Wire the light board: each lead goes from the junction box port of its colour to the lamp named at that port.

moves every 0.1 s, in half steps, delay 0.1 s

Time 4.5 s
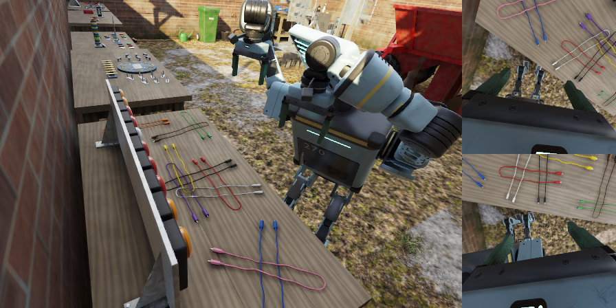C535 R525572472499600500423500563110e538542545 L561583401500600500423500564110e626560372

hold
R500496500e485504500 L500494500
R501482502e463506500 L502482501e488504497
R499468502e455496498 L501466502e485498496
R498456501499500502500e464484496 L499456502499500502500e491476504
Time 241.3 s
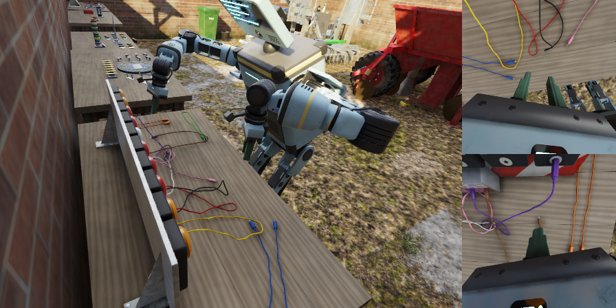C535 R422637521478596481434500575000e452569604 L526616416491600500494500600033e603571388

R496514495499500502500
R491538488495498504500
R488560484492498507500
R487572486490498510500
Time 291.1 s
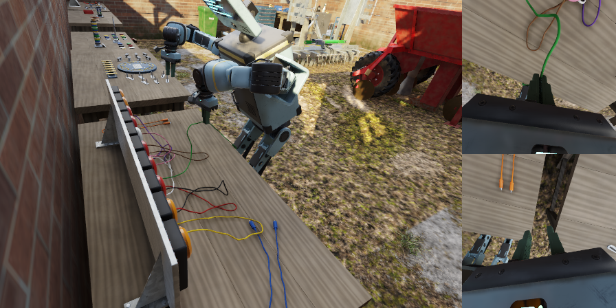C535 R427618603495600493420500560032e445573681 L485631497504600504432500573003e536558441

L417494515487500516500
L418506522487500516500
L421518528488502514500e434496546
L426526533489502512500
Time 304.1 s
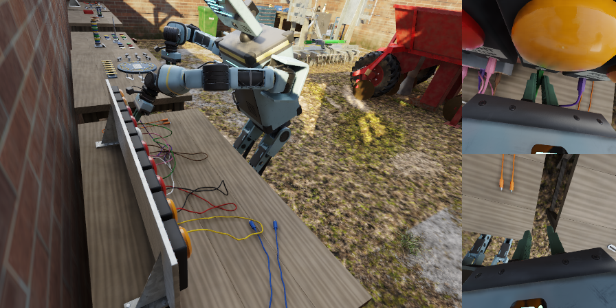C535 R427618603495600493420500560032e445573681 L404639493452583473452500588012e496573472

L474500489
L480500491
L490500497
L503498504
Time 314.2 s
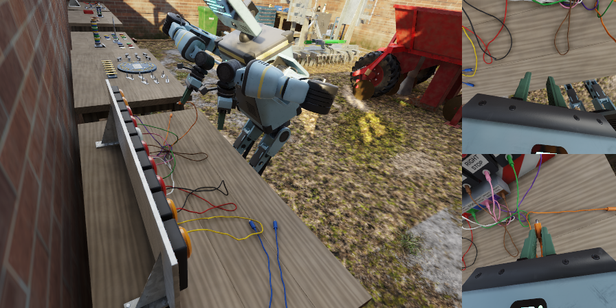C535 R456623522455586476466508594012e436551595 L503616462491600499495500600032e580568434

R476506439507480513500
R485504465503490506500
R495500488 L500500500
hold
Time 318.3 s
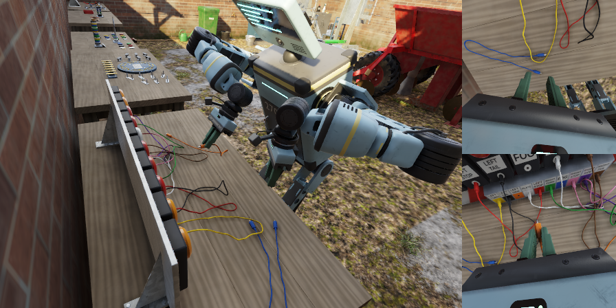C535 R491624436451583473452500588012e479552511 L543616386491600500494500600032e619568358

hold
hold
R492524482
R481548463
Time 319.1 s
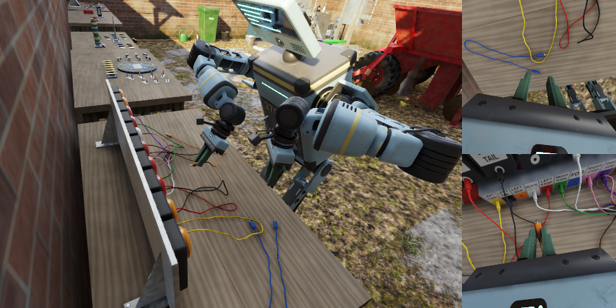C535 R484639424451583474453500588012e480562503 L542616386491600499494500600032e619568358

R435580456498500499500
R432576457
R446566448
R462552441
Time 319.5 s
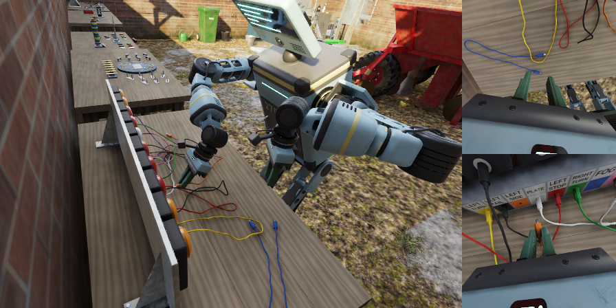C535 R470657414451583474453500588012e482577497 L542616386491600499494500600032e619568358

R477536442
R485522451
R493510471
R499502490
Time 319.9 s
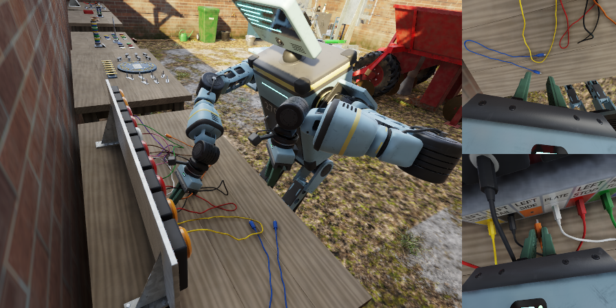C535 R465664402451583474453500588012e491589488 L543616386491600499494500600032e619568358

hold
hold
hold
hold
Re496514503
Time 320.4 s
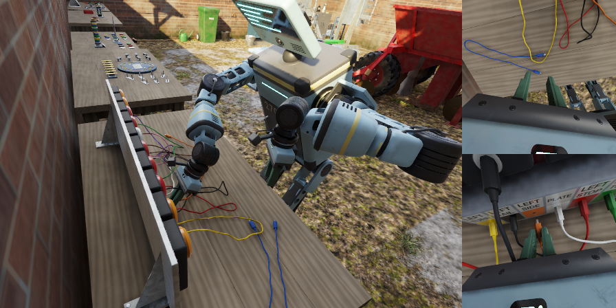C535 R465664402451583473452500588012e492589487 L542616386491600499494500600032e619568358

Re494526506
R500500500e494530511
Re496532512
Re497534510
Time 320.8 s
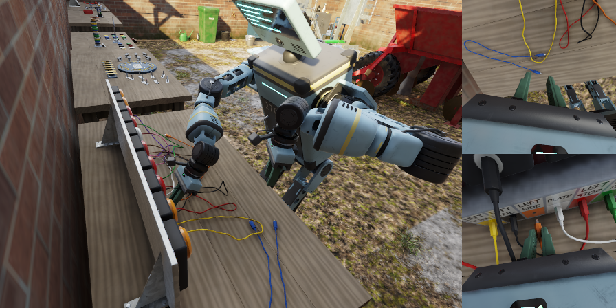C535 R465664402451583473452500588012e491594489 L542616386491600499494500600032e619568358

Re500534509
R495500497
R484500491500500500500e510512494
R483500489
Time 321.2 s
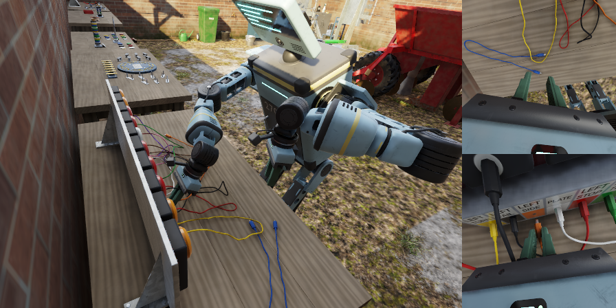C535 R464664401450583473452500588012e491600490 L542616386491600499494500600032e619568358

R485500490
R487498491
R485500494500502500500
R483500493
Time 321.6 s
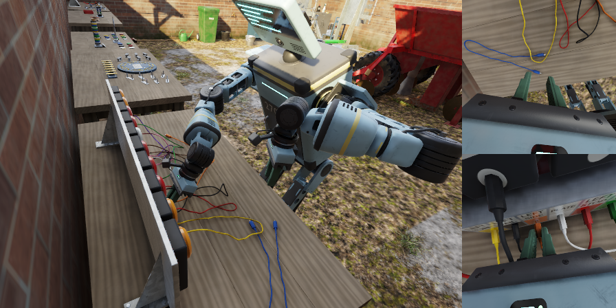C535 R461664399451583474452500588012e494601488 L543616386491600499494500600032e619568358

R480502491
R480502491
hold
hold
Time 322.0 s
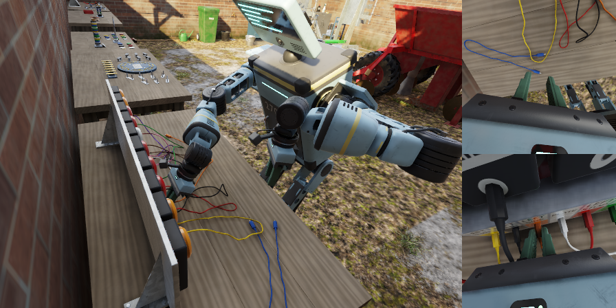C535 R460664399451583474453500588012e496601487 L543616386491600499494500600032e619568358

R485502494
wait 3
R484502496 B500501500
R482502499 B500503500
R479502505 B500506500
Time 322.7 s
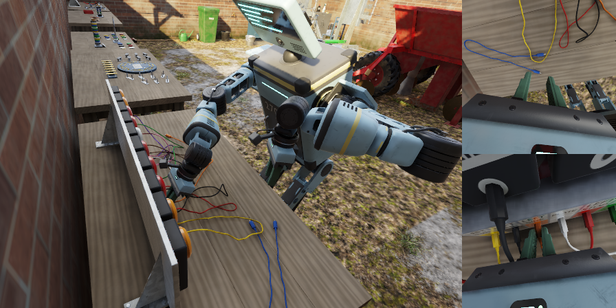C535 R460664399451583474453500588012e496601486 L543616386491600499494500600032e619568358

R475500509 B500509500
R473500513 B500512500
R471500516 B500513500
R471500516 B500513500
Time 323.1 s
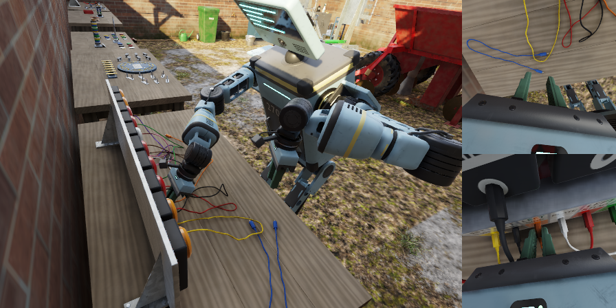C535 R460664399452584474453500588012e494601486 L545616383491600499494500600032e621568355

R471500516 B500513500
R472500514 B500513500
R473500513 B500512500
R476500507 B500510500
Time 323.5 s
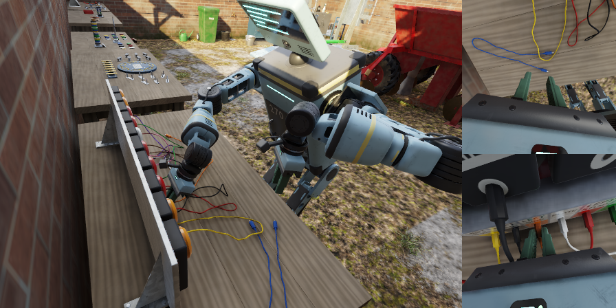C535 R460664399452584475453500588012e491600487 L547616378491600499494500600032e624568349

R478500502 B500507500
R481500497
hold
hold
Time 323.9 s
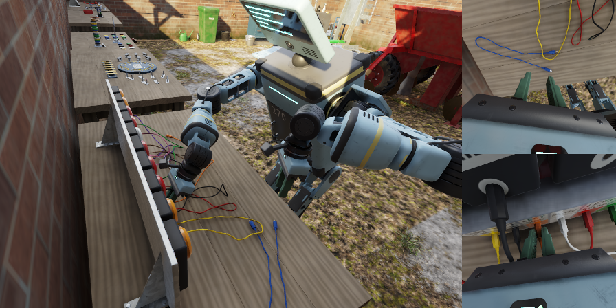C535 R460664399451584475454499589012e490600486 L549616375491600499494500600032e625568347

R489502494500500500500
R482502491
R475502487
R471502487
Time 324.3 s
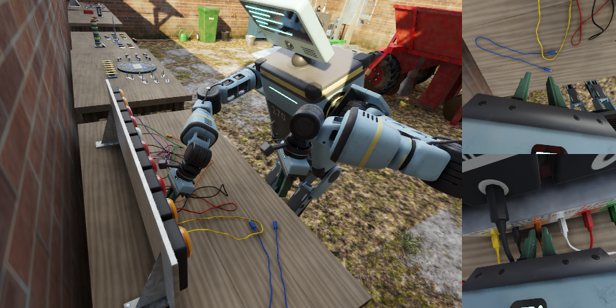C535 R460664399452585476454499589012e491600486 L549616375491600499494500600032e625568347

R469502486
hold
hold
hold
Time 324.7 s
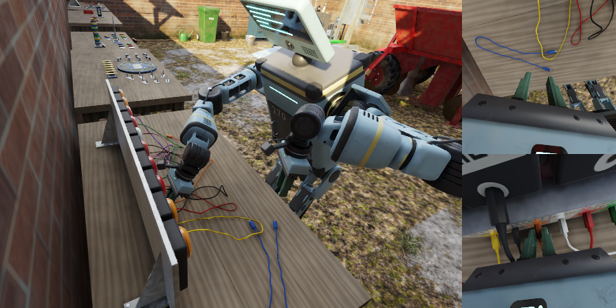C535 R460664398454586477454499589012e492600485 L549616375491600499494500600032e625568347

R485500494
R497500501
R500500500
R500500500
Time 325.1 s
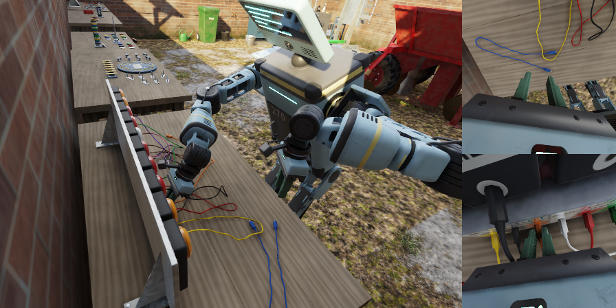C535 R460664399452584475453499588012e490600486 L548616375491600499494500600032e625568347

hold
hold
R500500500500500500520
hold
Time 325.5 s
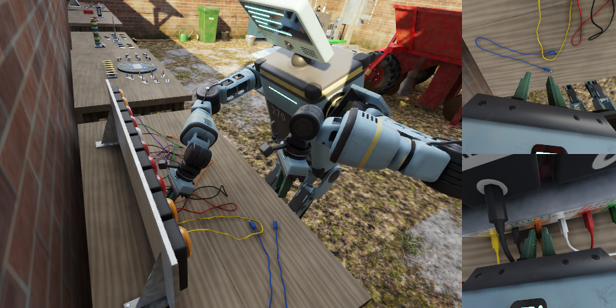C535 R460664399452584475453499588012e490600486 L548616375491600499494500600032e625568347

hold
hold
R502496501 L496500500
R512472511 L473500495
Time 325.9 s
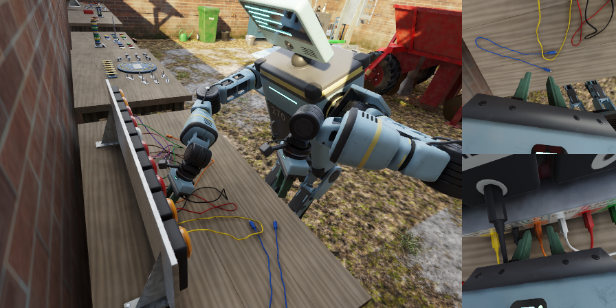C535 R460664399452584475453500588032e490600487 L548616375491600499494500600032e625568347

R522446526 L448500490
R525428546500504500500 L429502489
R525422563499506497500 L421502487
R517426582501512494500 L430500487e435478506
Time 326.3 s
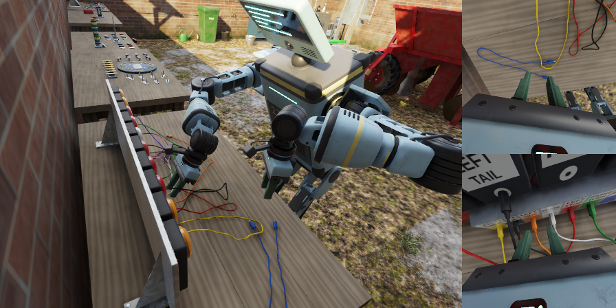C535 R465652406452584475455500589032e484594493 L536617373492600500494500600032e616565346

R506434594500518491500 L444500490
R497446603499520490500 L469500495
R489456605499524488500
R483464607500526487500
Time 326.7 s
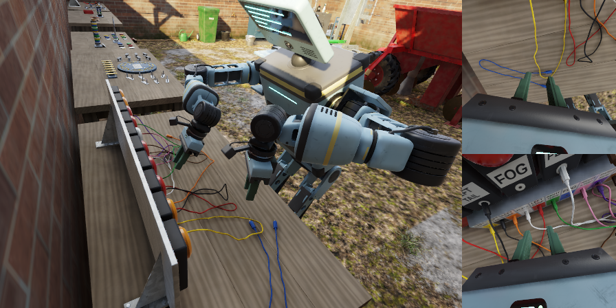C535 R466638427455587480467504594032e475586509 L526617371492600499494500600032e605562347

R478472609500528487500
R473480610501530489500
R470484611501530489500
R471488609501530489500
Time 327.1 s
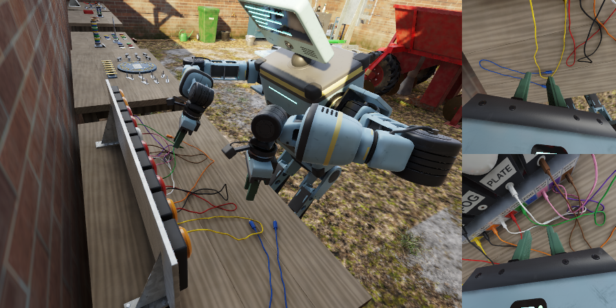C535 R461632451459591489488506599032e470583529 L526617371491600499494500600032e605562347

R469492608501530489500
R466496609501530489500
R465500608503530490500
R465504606504530493500
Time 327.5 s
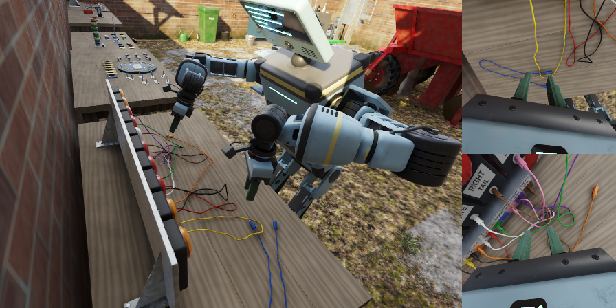C535 R454630475465594498511506599032e470583550 L526617371491600499494500600032e605562347

R464506605504530493500
R463510607503530495500
R464512605503528495500
R466516605503526495500
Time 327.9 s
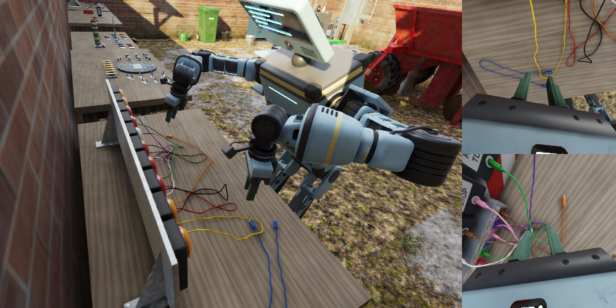C535 R446632499470595508534503594032e474584568 L526617371491600499494500600032e605562347

R468518598504522497500
R474520582503516499500
R483520561503510499500
R491512534 L500500500
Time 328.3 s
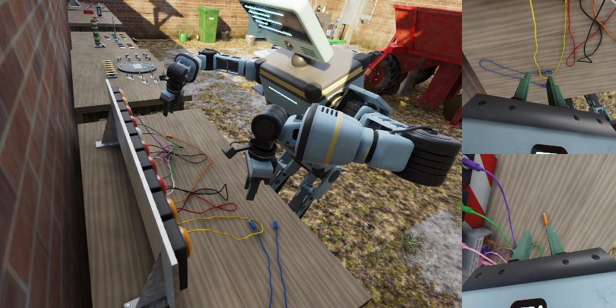C535 R440636519474596513548500588032e481585582 L526617371491600499494500600032e605562347

R497502510500500500500
hold
hold
R500500500
hold
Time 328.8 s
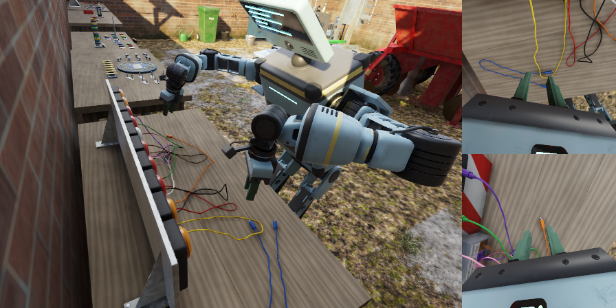C535 R439637522474596514548500588032e483585584 L526617371491600499494500600032e605562347

hold
hold
R500500500500500500468
hold
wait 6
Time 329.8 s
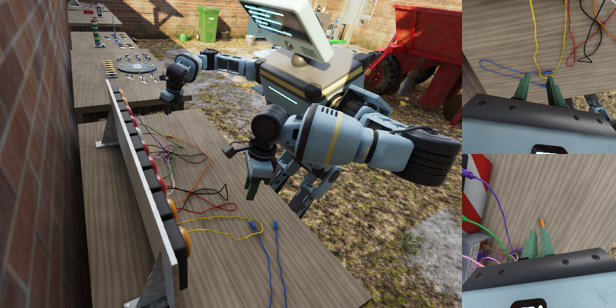C535 R439637522474596514548500588002e483585584 L526617371491600499494500600032e605562347

R497514501501500503500
R493538505503498506500e499504497
R489560508506498510500
R489572508507498513500
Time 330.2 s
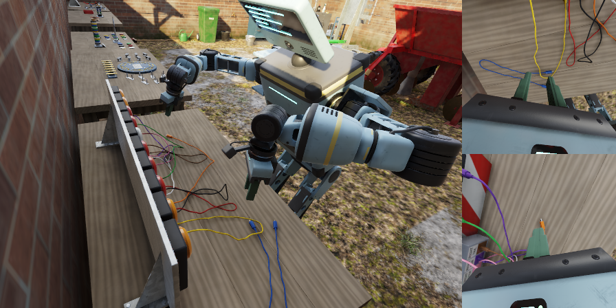C535 R439641522472595515547500588000e483586584 L526617371491600499494500600032e605562347

R492574507506498510500
R494568503502498505500
R497558501
R499544502
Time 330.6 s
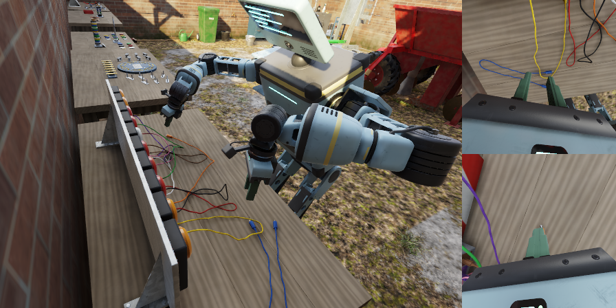C535 R437657524466592518546500589000e482591583 L526617371491600499494500600032e605562347

R500528500
hold
hold
hold
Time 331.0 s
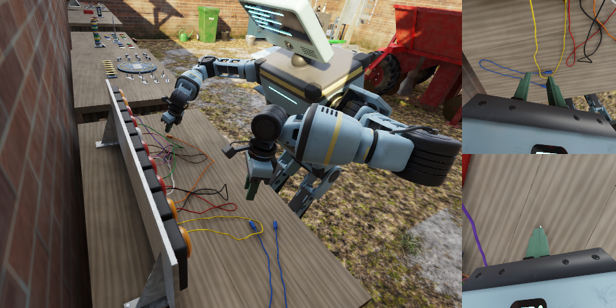C535 R437663524465592518546500589000e482593583 L526617371491600499494500600032e605562347

hold
R500500500
hold
hold
R500500500500500500532
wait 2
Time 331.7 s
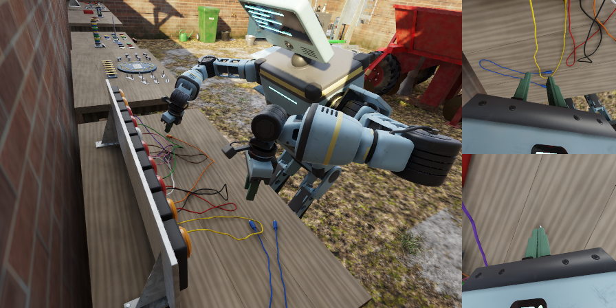C535 R437663524465592518546500589007e482593583 L526617371491600499494500600032e605562347

hold
hold
hold
R504508500504500509500
R511518497513500523500
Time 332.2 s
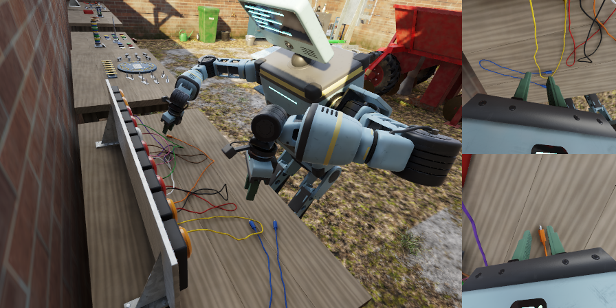C535 R437663524465592518546500589032e482593583 L526617371491600499494500600032e605562347

R514526494513500527500
R512532495509500521500
R505528498
R501518498
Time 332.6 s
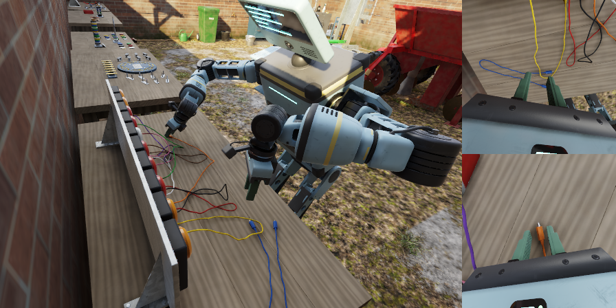C535 R439669523451584525546500589032e481598580 L526617371491600499494500600032e605562347

R500510500500500500500
hold
hold
hold
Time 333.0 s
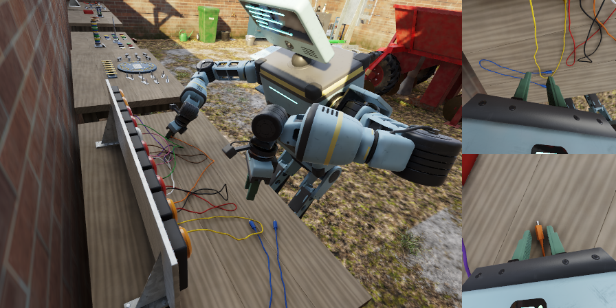C535 R439670523450583526546500589032e481599579 L527617371491600499494500600032e605562347

hold
R500508500498500499468
hold
hold
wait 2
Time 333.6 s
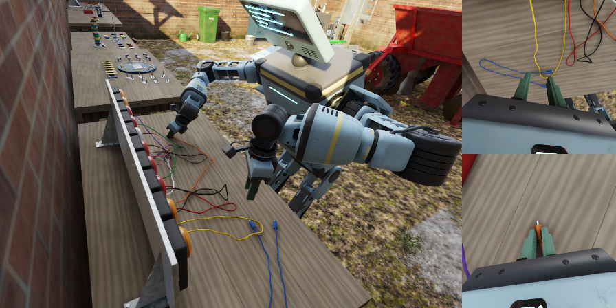C535 R440670523450582526546500589012e481599579 L527616371491600499494500600032e605562347

hold
R498490495498498499500
R501458489
R508426477499494497500
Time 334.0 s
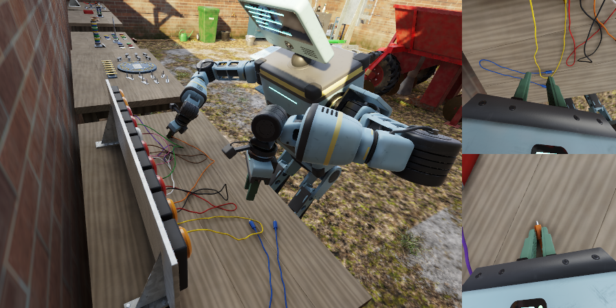C535 R439668522450583525545500589012e481598579 L526617371491600499494500600032e605562347

R517414459500484496500e490466490
R524418443501476494500e484464480
R528428427501470494500
R530440419498468495500
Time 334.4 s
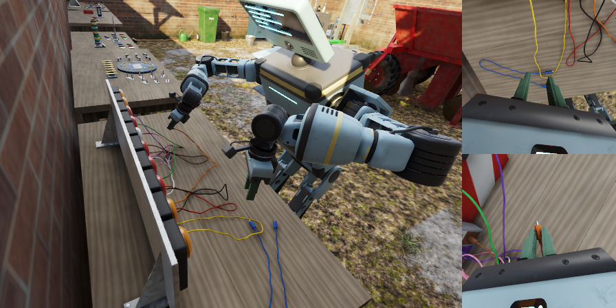C535 R444651512450585518533499595012e479592578 L526617371491600499494500600032e605562347

R532448415498466495500
R535456414500464496500
R535460410499462497500
R536466408498464499500
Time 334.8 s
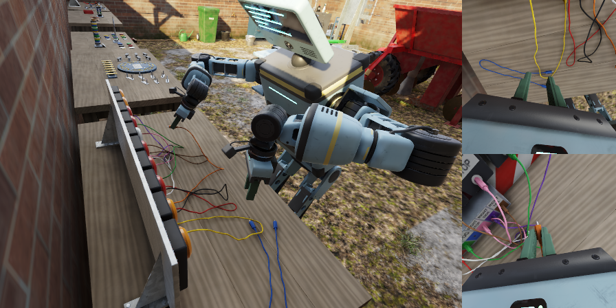C535 R451639493450586504506499600012e474588568 L526616371491600499494500600032e605562347

R537468406497464501500
R538472404497464501500
R537474402498466504500e487484427
R538478400497470505500e490484422
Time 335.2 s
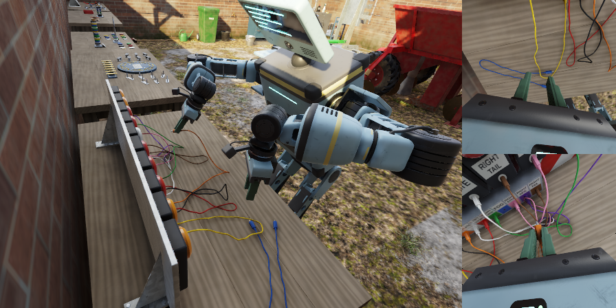C535 R459632472450586489478500598012e471586554 L526616371491600499494500600032e605562347

R541482399497472505500
R541484399498474504500
R539484398498478504500
R537486406500484504500
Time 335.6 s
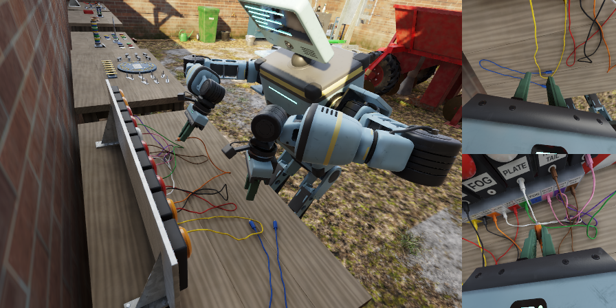C535 R468628449451584477459501591012e469583536 L526617371491600499494500600032e605562347

R532490420500490504500
R522496446
R510498478498498499500
hold
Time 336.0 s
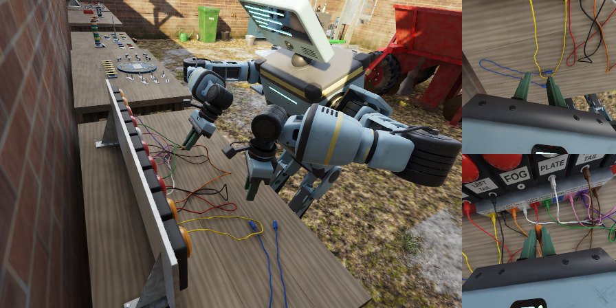C535 R474627434450583474453499588012e472582519 L526617371491600499494500600032e605562347

hold
hold
hold
B500501500
